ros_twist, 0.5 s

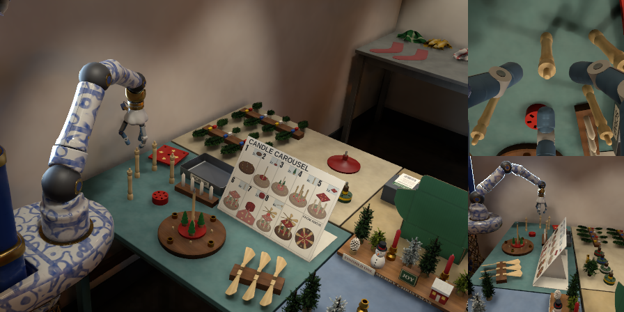R 552 229 907, 0 0 -100, 78 -63 0, 47, tips 0 -32 147, 28 16 147, -27 16 147. Base. Camera -661 -1124 1937, 70 50 -51, 62 -78 9

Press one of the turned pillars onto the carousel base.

twist: {linear: {x: 0.000, y: -0.003, z: -0.052}, angular: {x: -0.01, y: 0.00, z: 0.01}}
gripper: {position: 0.032}
thumb: {thumb_x: 0.000, thumb_y: 0.019, thumb_z: 0.000}
index: {index_x: -0.016, index_y: -0.009, index_z: 0.000}
middle: {middle_x: 0.011, middle_y: -0.007, middle_z: 0.000}
cmd_vel: {linear: {x: 0.000, y: 0.000}, angular: {z: 0.000}}
